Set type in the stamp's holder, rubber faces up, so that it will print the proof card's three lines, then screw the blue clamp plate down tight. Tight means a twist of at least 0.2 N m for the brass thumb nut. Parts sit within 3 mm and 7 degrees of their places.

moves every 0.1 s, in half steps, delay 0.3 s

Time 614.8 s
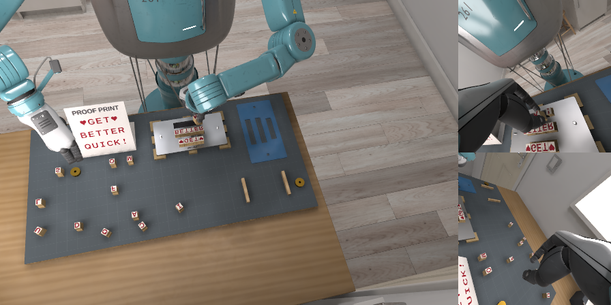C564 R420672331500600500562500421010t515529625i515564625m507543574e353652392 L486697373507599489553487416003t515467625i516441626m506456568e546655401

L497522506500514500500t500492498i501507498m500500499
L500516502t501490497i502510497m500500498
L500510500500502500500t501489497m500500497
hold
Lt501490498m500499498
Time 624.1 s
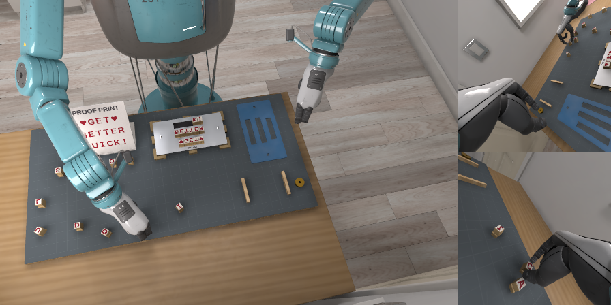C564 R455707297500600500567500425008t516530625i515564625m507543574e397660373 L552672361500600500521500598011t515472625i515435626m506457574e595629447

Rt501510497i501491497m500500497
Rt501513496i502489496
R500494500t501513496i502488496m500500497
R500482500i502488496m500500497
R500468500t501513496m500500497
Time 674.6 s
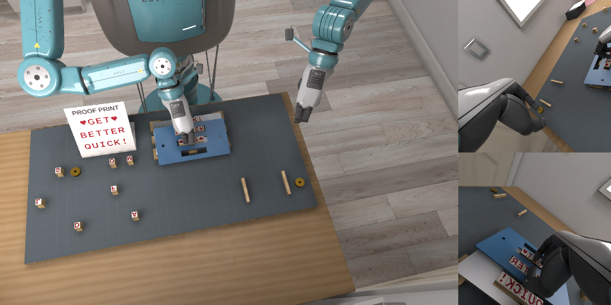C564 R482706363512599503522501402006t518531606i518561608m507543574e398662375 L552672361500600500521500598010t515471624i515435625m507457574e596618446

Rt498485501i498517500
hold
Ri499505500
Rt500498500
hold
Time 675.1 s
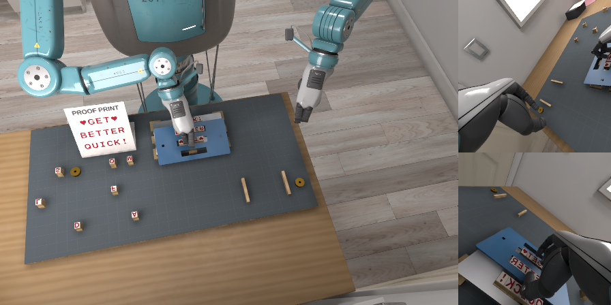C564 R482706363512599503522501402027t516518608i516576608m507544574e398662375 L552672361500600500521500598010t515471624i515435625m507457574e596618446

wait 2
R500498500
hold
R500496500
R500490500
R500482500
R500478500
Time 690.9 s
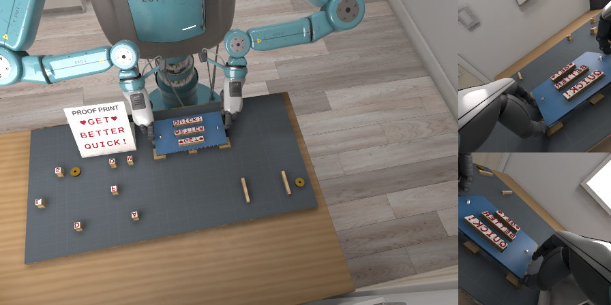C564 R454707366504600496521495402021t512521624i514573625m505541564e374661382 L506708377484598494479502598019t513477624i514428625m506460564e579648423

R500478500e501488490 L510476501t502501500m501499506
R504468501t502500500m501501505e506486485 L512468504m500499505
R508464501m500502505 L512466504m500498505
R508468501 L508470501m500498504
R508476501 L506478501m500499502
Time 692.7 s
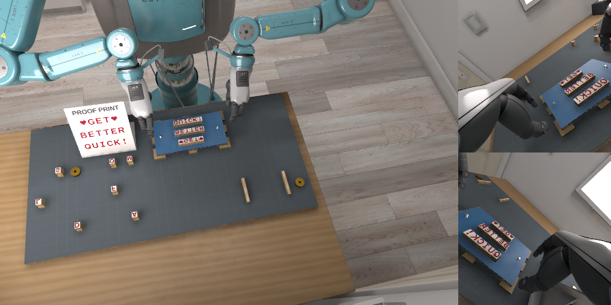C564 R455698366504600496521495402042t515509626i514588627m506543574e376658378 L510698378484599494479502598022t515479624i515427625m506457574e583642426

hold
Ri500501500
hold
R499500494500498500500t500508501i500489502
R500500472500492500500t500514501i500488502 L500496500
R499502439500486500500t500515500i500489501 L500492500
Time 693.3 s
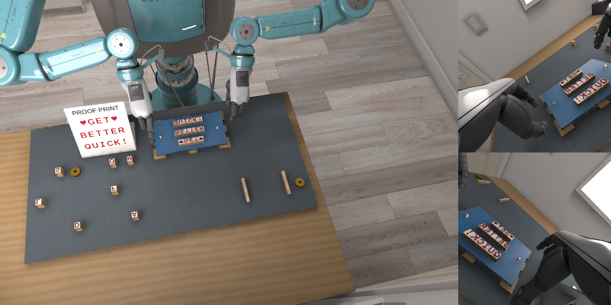C564 R455698366504600496521495402072t515488623i515606623m506543574e376658378 L510698378484599494479502598022t515479624i515427625m506457574e583642426

R492506402502476502500t500512495i500490495 L502488498
R483506378502466502500t500511488i500489488e455442487 L509482495500504500500
R469506376502462500500t500511484i500488483e452438493 L528474488501508496500
R455504390502460500500t501510487i501490487 L552464477501514494500
R438504414502460500500t500506495i500495497 L575454468503522490500
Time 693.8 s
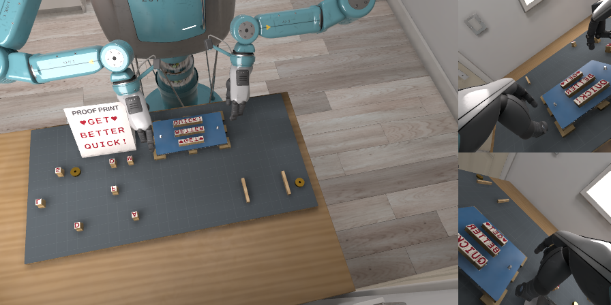C564 R454698355503600497531496405048t515504623i515591625m506543574e371652377 L510696378484599494479502598022t515479624i515427625m506457574e583641426

R424506437500460502500t500504498i500499502 L595448461504528488500
R409508461500460502500t500504499i500499499 L601442456502530488500
R396506481500458502500t500502498 L601442456502530488500
R382506505500460502500t501503499 L597444459502528488500e516452543
R377510525500462502500i501497499 L588450464499526490500e510462532
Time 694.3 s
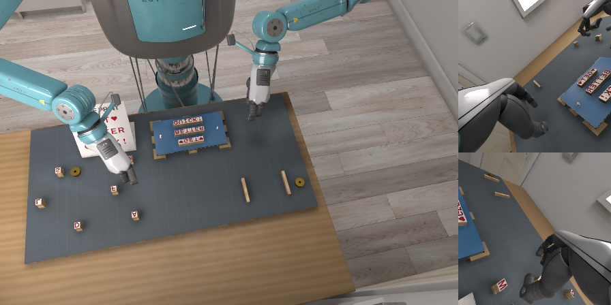C564 R441700329502600500562498422027t516518608i516577611m506543574e359639378 L526686372490599498495501600022t515479624i515427625m506457574e592628435

R388520536500466502500i501496499 L565464473499520492500
R410526536502474500500t500497500i500499500 L541480484501512494500
R446524525502486500500t500499500i500499500 L519492493
R478518511t500503499i501496499m500500498
R495510503500498502500t500502500i500499500m500500501
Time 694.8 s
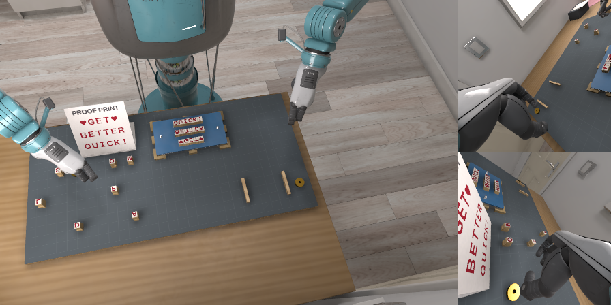C564 R412703331500600499585499447022t517521606i517573607m506543574e344629391 L549673362499600500518501598022t515479624i515427625m506457574e596617446

Rm500500501
Ri499502501
Rt500499500
hold
hold
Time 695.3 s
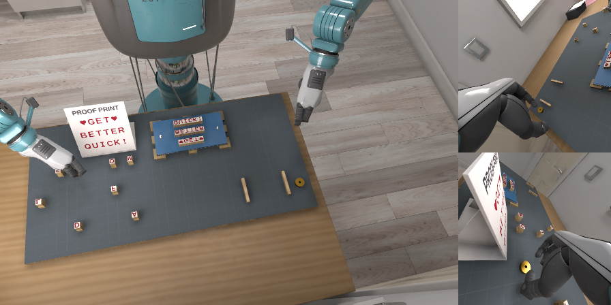C564 R404707334500600499588500453020t517522606i517571607m506543574e341629394 L552672361500600500520500598022t515479624i515427625m506457574e596617446

R503508496
R503518494
R501526496
R498530500
R500528500
R500522500
R500514500
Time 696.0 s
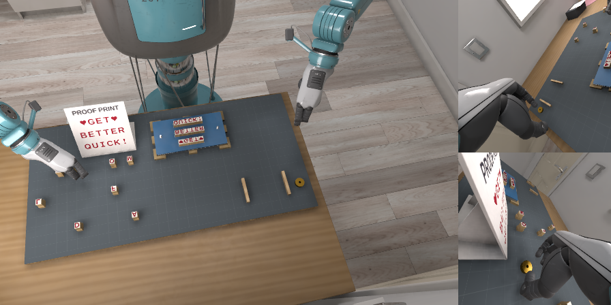C564 R405710334500600500588500453022t517521606i517572608m506543574e342630393 L552672361500600500520500598022t515479624i515427625m506457574e596617446

R500508500
hold
hold
Rt500503500i500497500
Rt501505500i501495500
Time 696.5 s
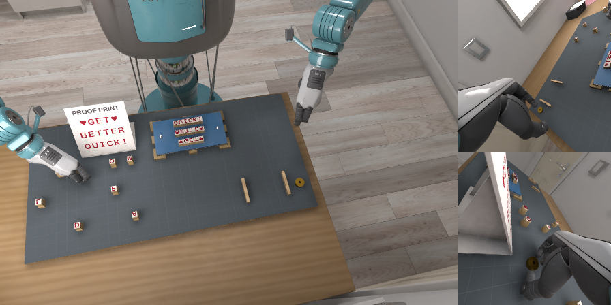C564 R405715334500600500588500453022t517521606i517572608m506543574e344632392 L552672361500600500520500598022t515479624i515427625m506457574e596617446

Ri501495500
Ri500495500
Rt500502500i500495500
Ri501495500
Rt500502500i501495500
Rt500499500i500499500
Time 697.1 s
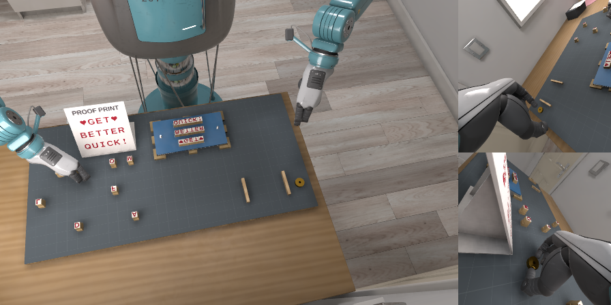C564 R405715334500600500588500453014t518526606i517566608m506543574e344633392 L552672361500600500520500598022t515479624i515427625m506457574e596617446

R500502500t500501499i500498498m500500499
Rt500504498i500496497m500500497
R500502500t500505498i501495497
R500502500m500500497
R500504500t500505498i501494498m500500497
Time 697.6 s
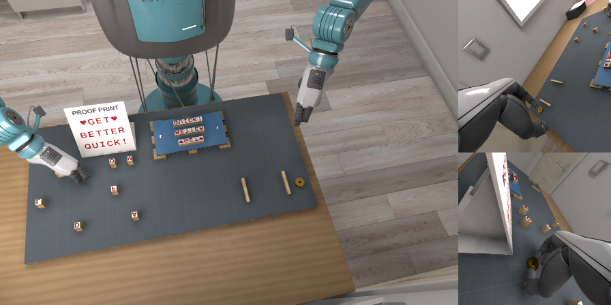C564 R405715334500600500588500453012t517527606i518563608m506543574e344633392 L552672361500600500520500598022t515479624i515427625m506457574e596617446

Rm500500497
R500502500m500500497
hold
Rm500500497
hold
Rt500504498m500500497
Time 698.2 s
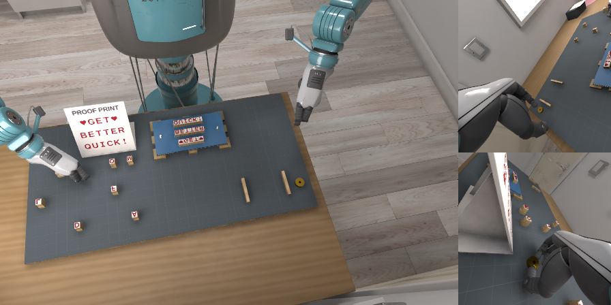C564 R405715334500600500588500453010t517529606i518564608m506543568e344633392 L552672361500600500520500598022t515479624i515427625m506457574e596617446

hold
R502498500
R502490500m500501498
R500476500
R498458500
R507450495500502500500
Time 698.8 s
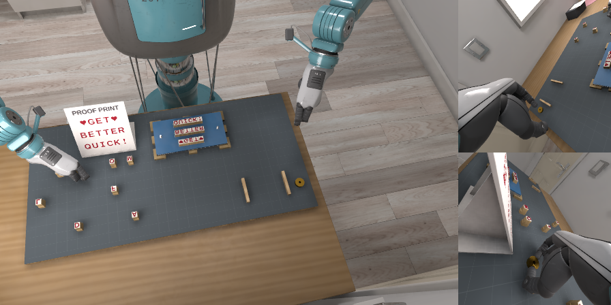C564 R405715334500600500588500453010t518529606i518564608m506543564e344633392 L552672361500600500520500598022t515479624i515427625m506457574e596617446

R520452487500506500500
R550466475502514500500 L500500500
R587482460502528500500
R612492455500538500500
R618498465498544500500
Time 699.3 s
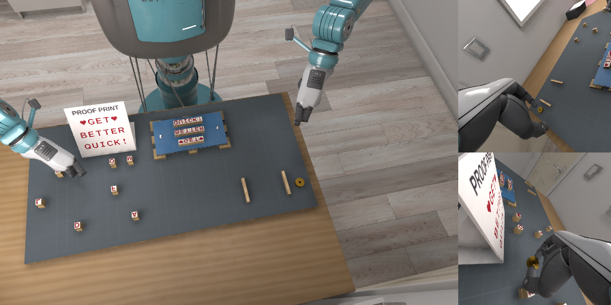C564 R406705333500600499587500451010t517529606i518564608m506544563e342629393 L552672361500600500520500598022t515479624i515427625m506457574e596617446

R615500484498548500500
R606500507498548500500
R593500530498548500500
R579500552498548500500e560544478
R566500576498550500500e557544484
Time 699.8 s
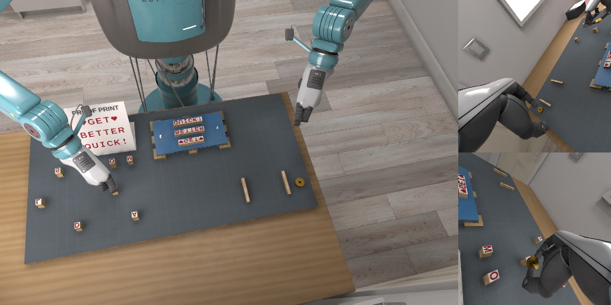C564 R433703324499600501567501425010t518529606i518564608m506544563e357637379 L552672361500600500520500598022t515479624i515427625m506457574e596617446

R554500599498548500500e558548492
R540502615500546500500
R527506621500542500500
R515512603500532500500
R506518568502520500500
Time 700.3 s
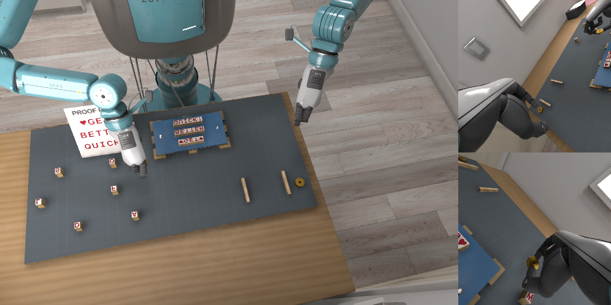C564 R453703340500600500529500404010t518529606i518564608m506544563e372649374 L552672361500600500520500598022t515479624i515427625m506457574e596617446

R501520535
R500516514502502502500
hold
R500504500
hold
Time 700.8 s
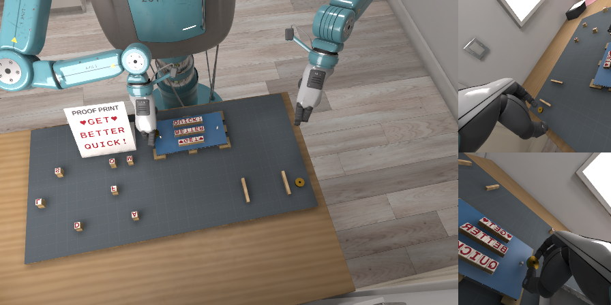C564 R457706361501600500504500400010t518529606i518564608m506544563e382661377 L552672361500600500520500598022t515479624i515427625m506457574e596617446

hold
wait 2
R502500500
R506502501
R510504499e511498495
R512504500e513498494
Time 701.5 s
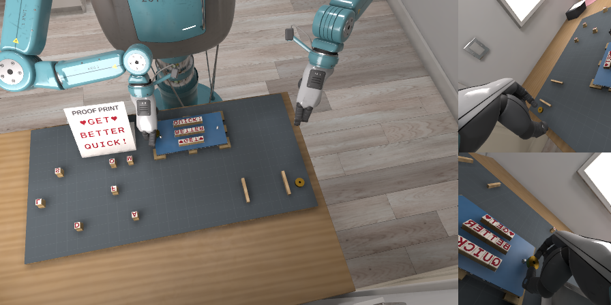C564 R457707362500600500504500400010t518529606i518564608m506544563e383661378 L552672361500600500520500598022t515479624i515427625m506457574e596617446

R510502499
R510502499
R506502499
R504502501
R502504500
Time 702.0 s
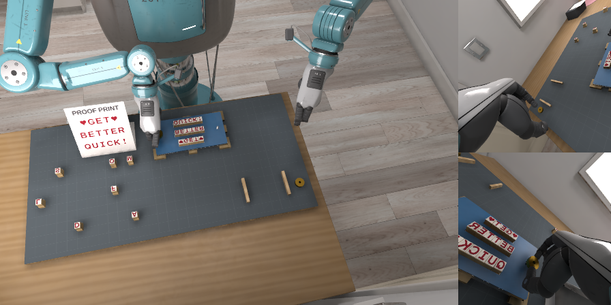C564 R459708362500600500504500400010t518529606i518564608m506544563e385661377 L552672361500600500520500598022t515479624i515427625m506457574e596617446

R500504500
R500504500
R500506500
R500506500
R500506500
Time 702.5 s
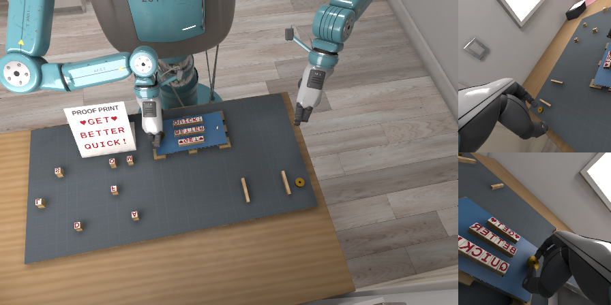C564 R460708362500600500504500400010t518529606i518564608m506544563e386662377 L552672361500600500520500598022t515479624i515427625m506457574e596617446

R500506500
R500506500
hold
R500500500
hold
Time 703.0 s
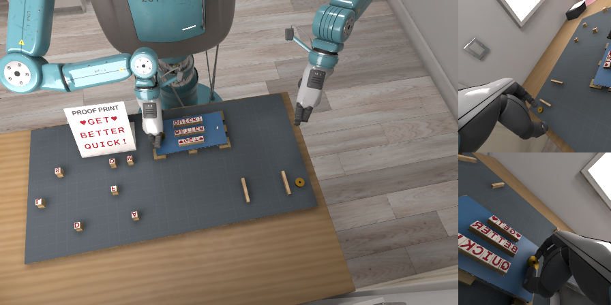C564 R460710362500600500504500400010t517529606i518564608m506544563e386662377 L552672362500600500520500598022t515479624i515427625m506457574e596617446

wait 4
Rt500502499i500496499
Rt500501500i500499500
Rt500499500i500501500
Rt500498500i500502500
Rt500497500i500502500
Rt500497500i500502500
Rt500497500i500503500
Rm500499505
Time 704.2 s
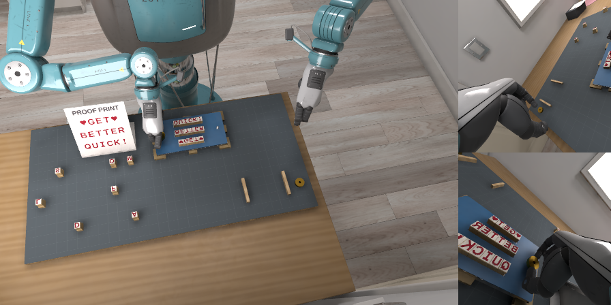C564 R460710362500600500504500400012t517528606i517565608m506544563e386662377 L552672361500600500520500598022t515479624i515427625m506457574e596617446

Ri500502499m500499506
Rm500500506
R500500502m500500506
R499498508m500500506
R491498517
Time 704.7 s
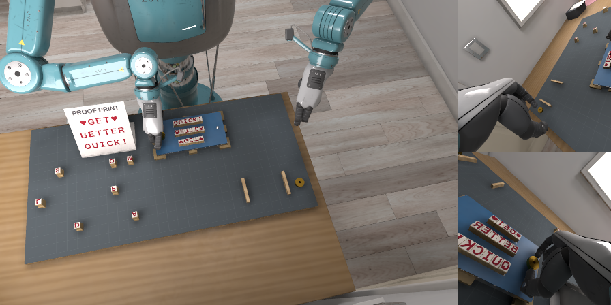C564 R460710362500600500504500400017t517524606i517569608m506543566e386662377 L552672361500600500520500598022t515479624i515427625m506457574e596617446

R474498525
R464500513
R475502474500500500500i500497500
R501500450
R526500473
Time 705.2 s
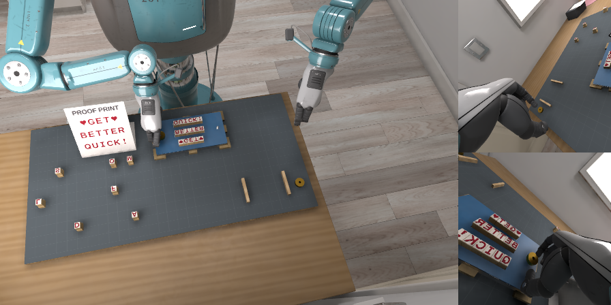C564 R458709365500600500504500400018t517524606i517572608m506543574e384663378 L552672361500600500520500598022t515479624i515427625m506457574e596617446

R544500500e544506488
R551500495
R548498493t502502500
R527498524t502503499
R499500546t501504499
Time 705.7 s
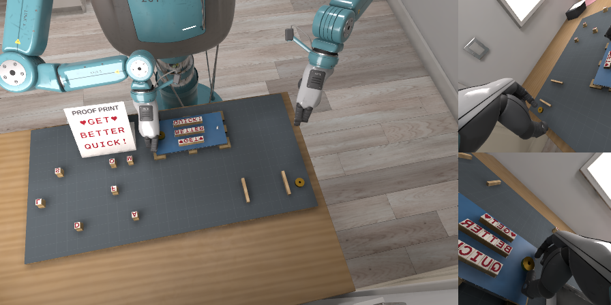C564 R459710360500600500504500400018t515523607i517569608m506543574e385662377 L552672361500600500520500598022t515479624i515427625m506457574e596617446

R472500528t500501500
R455500502e455488502
R443502504
R450502507t500499500
R473502474i500496499
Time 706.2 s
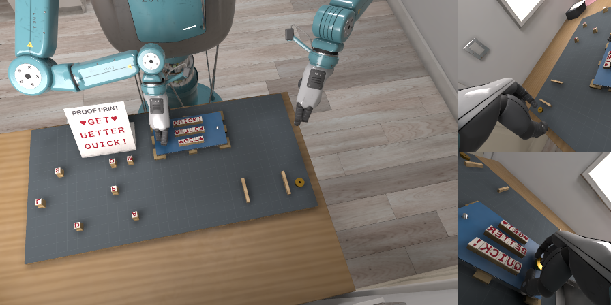C564 R464709365501600500505500400016t517526606i518570608m506543574e389664378 L552672362500600500520500598022t515479624i515427625m506457574e596617446

R503500450i500498499
R526500473
R542500500i500501500
R551500495i500501500e550504487
R548500493
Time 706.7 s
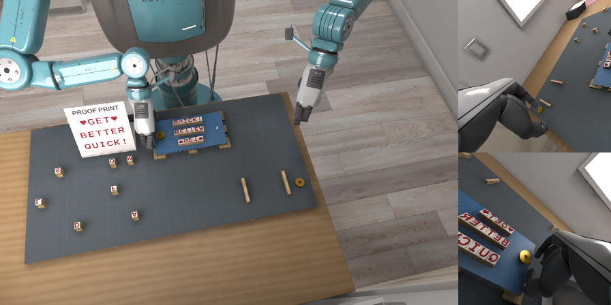C564 R455709360500600500504500400016t517525607i517569608m506543574e381661378 L552672362500600500520500598022t515479624i515427625m506457574e596617446

R527498522t503502499
R499500546t501503498
R474500529t500501499
R457500502
R443504504
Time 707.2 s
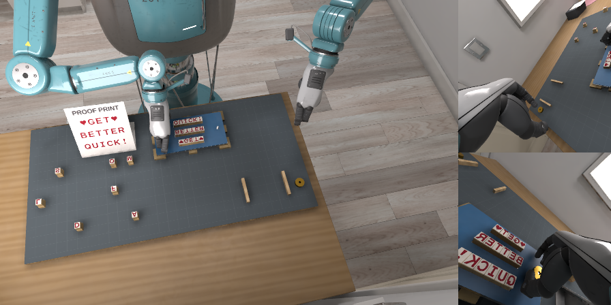C564 R465710361500600500504500400017t517524607i517569607m506543574e391663376 L552672361500600500520500598022t515479624i515427625m506457574e596617446

R450502507i500496499e452486507
R473502474i500495499e473480494
R503500450t500500501i500498500
R526500473
R542500500i500501500
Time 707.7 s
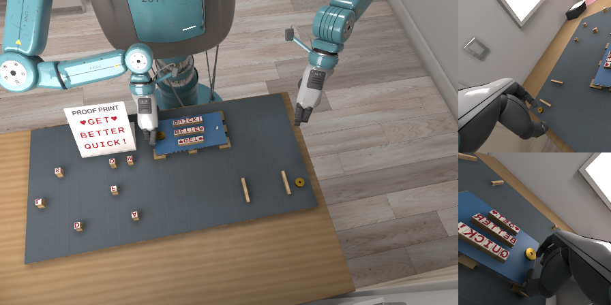C564 R455710365500600500504500400017t517525606i517570608m506543574e382662379 L551672361500600500520500598022t515479624i515427625m506457574e596617446

R551500495t501500500i500501500
R550500493
R527498522t503502498e530508500
R499498546
R472498528
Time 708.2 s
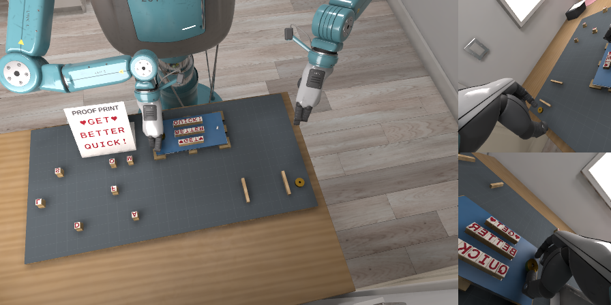C564 R462710360500600501505501400018t515523608i517569607m506543574e387662377 L551672362500600500520500598022t515479624i515427625m506457574e596617446

R457502502t500500501
R445504506
R450502509i499496499
R473502474e470482496
R501502450i500498500e496482485
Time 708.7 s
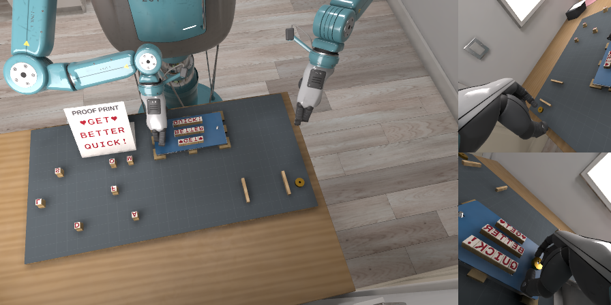C564 R461709364500600499505499400018t518525606i517572608m506543574e387663378 L552672361500600500520500598022t515479624i515427625m506457574e596617446

R526500471e524496487
R536500505
R526498518t500500499
R510498512t502501499
R501500506i500501500
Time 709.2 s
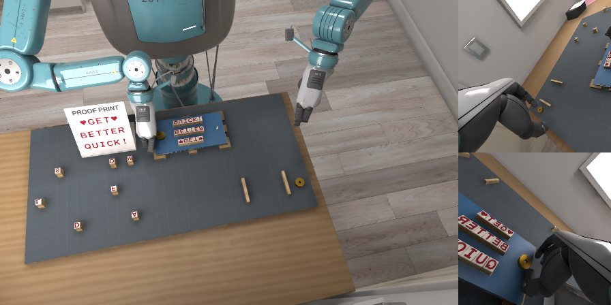C564 R457710359500600500504500400017t517525607i517569608m506543574e383660377 L552672361500600500520500598022t515479624i515427625m506457574e596617446

hold
hold
hold
R499500506
R496500514
